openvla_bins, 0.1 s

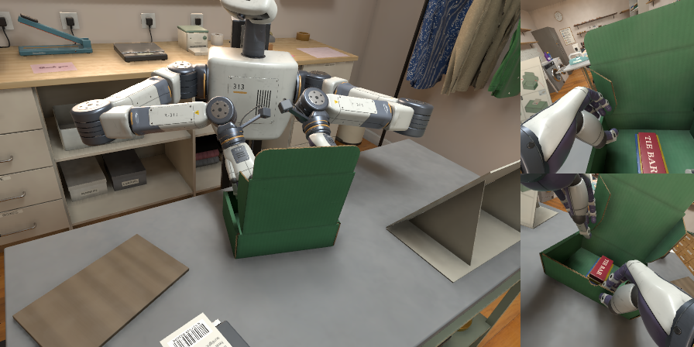R -6 55 853, 20 82 54, 33 47 -82, 0, tips 17 40 123, 22 51 125, 5 51 123, -13 49 122, -28 49 109. L 129 43 768, -26 96 8, -63 -23 74, 36, tips 15 -22 124, 22 -74 126, 4 -72 125, -13 -72 122, -28 -74 109. Base. Camera 562, 10 -84 -54

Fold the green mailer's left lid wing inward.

128 128 128 128 128 128 0 128 128 128 128 128 128 128 128 128 128 128 128 128 128 128 138 124 133 130 135 136 97 128 128 128 128 128 128 128 128 128 128 128 128 128 128 128 128 128 128
